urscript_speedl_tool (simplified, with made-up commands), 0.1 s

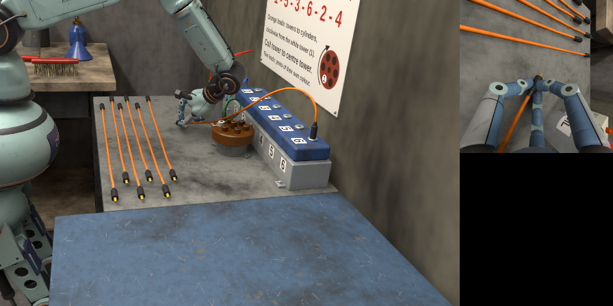R -104 524 1344, -54 72 44, 26 -35 90, 9, tips 0 -15 146, 6 4 142, -12 9 146. Base. Camera 552, 4 42 91, 100 -8 0

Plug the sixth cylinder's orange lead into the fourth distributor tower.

speedl(in_tool([0.057, 0.034, -0.068, 0.00, 0.00, 0.00]), a=5)
rq_move(255)
set_thumb([0.000, 0.000, 0.000])
set_index([0.000, 0.000, 0.000])
set_middle([0.000, 0.000, 0.000])
set_base([0.000, 0.000, 0.00])
